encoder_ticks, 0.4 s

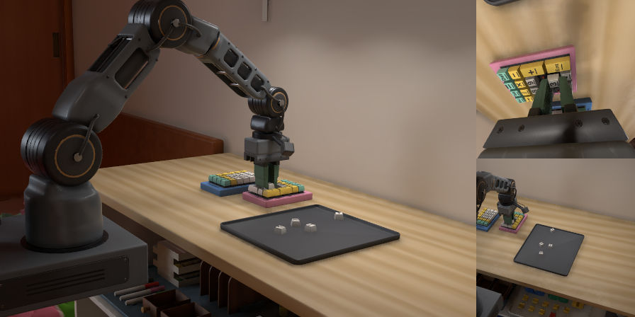R joints -6 36 90 0 53 96, 563 51 50, 0 0 -100, -100 -1 0, 17. Torso joints 375. Base. Camera -307 -1103 407, 55 81 -21, 83 -56 2
1981,2460,3076,2045,2656,3135,17,375,0,0,2048

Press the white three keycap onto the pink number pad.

1981,2463,3076,2045,2654,3129,32,375,0,0,2048
